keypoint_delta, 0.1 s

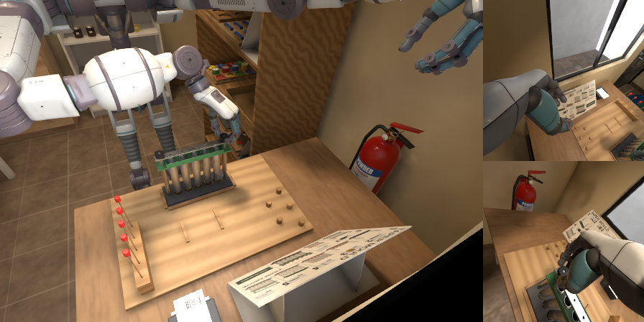R -38 557 680, -1 100 -2, 88 0 -48, 24, tips 22 35 153, 34 79 154, 8 80 155. L 370 210 537, -53 85 4, -21 -18 96, 42, tips 22 -27 153, 30 -89 155, 6 -89 154. Base. Camera 807, 3 71 71, 100 -4 0

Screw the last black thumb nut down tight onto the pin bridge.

R499500499491500486513500517t500498500i500503500m500504500 L500501500499498504501500495t500500500i500501500m500499501 B500500500
